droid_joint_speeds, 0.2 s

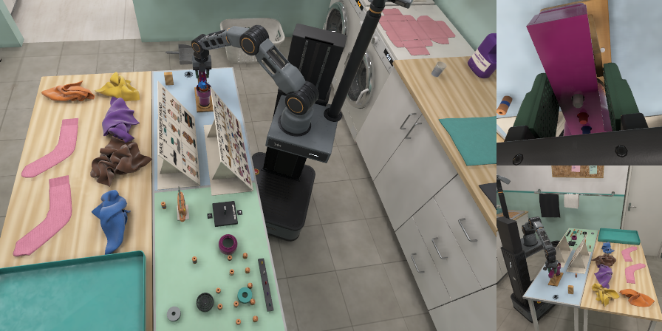R joints 109 53 72 0 55 -135, -125 -539 135, 0 -1 -100, -44 90 0, 44. Torso joints 558. Base. Camera 1165 12 1347, -55 -10 -83, -29 96 7

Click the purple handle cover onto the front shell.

[0.00, 0.01, -0.01, 0.00, 0.01, 0.00, 0.48, 0.000, 0.000, 0.000, 0.00]
